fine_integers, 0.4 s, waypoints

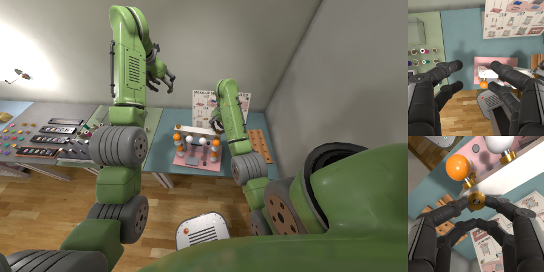R 520 -227 1078, 0 0 -100, 84 54 0, 19, tips 18 -16 145, 18 19 146, -18 5 143, -18 -4 143. L 651 11 1300, 31 -15 -94, -43 -90 0, 40, tips 19 28 146, 18 -27 146, -18 -28 146, -18 28 146. Base. Camera 105 -20 1664, 55 -16 -82, -27 -96 0
51972,-22744,107820,15012,27583,40,1896,1812,-1640,14531,1842,1856,14592,-1842,494,14261,-1842,-448,14286,65141,1051,129964,29456,-6703,5190,3969,1850,2821,14636,1842,-2748,14631,-1842,-2808,14638,-1842,2777,14623,0,0,0

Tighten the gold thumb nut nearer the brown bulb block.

51225,-23014,107846,20831,23494,51,331,1895,1109,12969,1842,-2343,11996,-1842,-2603,12068,-1842,2734,11996,65105,1029,130020,29435,-6717,5167,3985,1851,2830,14634,1842,-2759,14625,-1842,-2808,14621,-1842,2788,14617,-2,16,7
